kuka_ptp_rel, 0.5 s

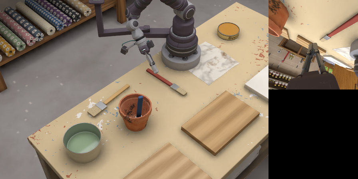R joints 52 39 -30 121 -68 30 42, 186 -112 106, 51 46 -73, -85 11 -52, 0. Camera 1229 -109 1102, -68 -6 -73, -5 100 -3

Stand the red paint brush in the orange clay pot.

PTP_REL {A1 5.06, A2 5.81, A3 -2.02, A4 2.44, A5 2.67, A6 2.76, A7 13.18}
GRIP(43.5)
